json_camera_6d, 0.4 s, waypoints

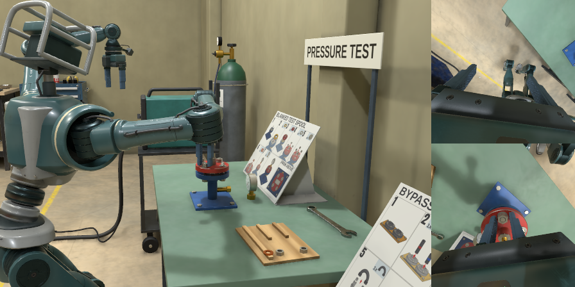R -36 62 1400, 0 98 21, -89 -10 44, 27. L -405 -236 1699, 0 98 21, 65 16 -74, 110. Base. Camera 499, 0 -98 -21
{"right": {"position": [-0.036, 0.062, 1.400], "rotation": [-0.451, 0.190, -0.872, -0.893, -0.095, 0.440], "gripper": 0.027}, "left": {"position": [-0.405, -0.236, 1.699], "rotation": [0.760, -0.134, 0.636, 0.650, 0.158, -0.743], "gripper": 0.110}, "base": [0.000, 0.000, 0.000]}

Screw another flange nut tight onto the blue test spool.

{"right": {"position": [-0.035, 0.062, 1.400], "rotation": [0.433, 0.193, -0.880, -0.901, 0.093, -0.423], "gripper": 0.027}, "left": {"position": [-0.405, -0.236, 1.699], "rotation": [0.760, -0.134, 0.636, 0.650, 0.158, -0.743], "gripper": 0.110}, "base": [0.000, 0.000, 0.001]}
